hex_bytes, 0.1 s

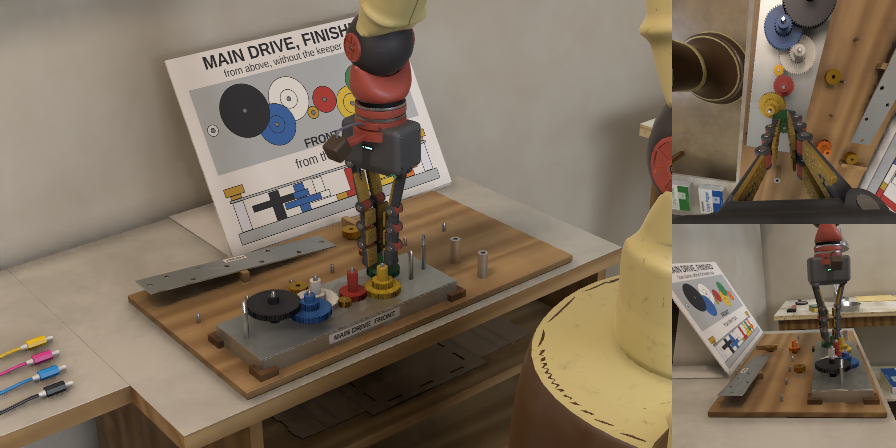R 39 654 1301, 0 100 0, -76 0 65, 11. Camera 732, -1 43 90, 100 3 0

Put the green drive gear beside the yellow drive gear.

7FE7FA807800800800D69
